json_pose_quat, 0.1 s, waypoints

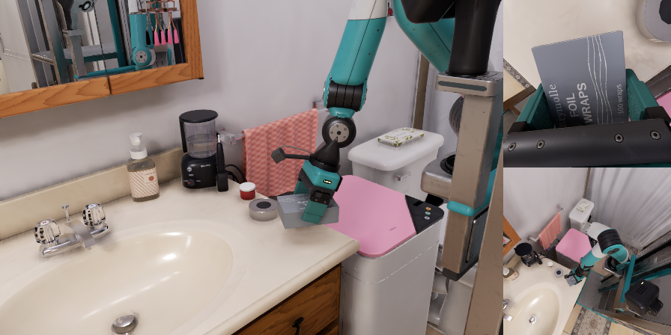R 479 140 223, 20 32 -93, 85 -53 0, 79. Camera -82 743 679, 71 -58 -40, -65 -76 -5
{"arm": {"position": [0.479, 0.140, 0.223], "rotation": [0.092, -0.858, -0.478, -0.166], "gripper": 0.079}}

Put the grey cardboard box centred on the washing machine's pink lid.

{"arm": {"position": [0.484, 0.132, 0.226], "rotation": [0.091, -0.861, -0.472, -0.167], "gripper": 0.076}}
